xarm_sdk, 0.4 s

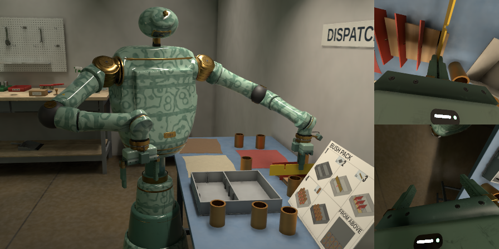R 352 -238 156, 0 0 -100, 0 100 0, 110. L 450 501 92, -1 0 -100, 90 -44 0, 2. Base. Camera 1352 -695 634, -81 53 -24, 54 84 1
right.set_servo_cartesian([352.0, -238.4, 155.7, -180.0, 0.1, 180.0])
right.set_gripper_position(850)
left.set_servo_cartesian([449.9, 500.5, 92.0, -179.8, 0.2, 64.0])
left.set_gripper_position(17)
base.move(0.0, 0.0, 0.0)

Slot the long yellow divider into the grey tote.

right.set_servo_cartesian([352.0, -238.6, 155.7, -180.0, 0.1, 180.0])
left.set_servo_cartesian([444.8, 476.5, 141.7, -180.1, 0.4, 69.8])
left.set_gripper_position(0)
base.move(0.1, 0.1, 0.0)
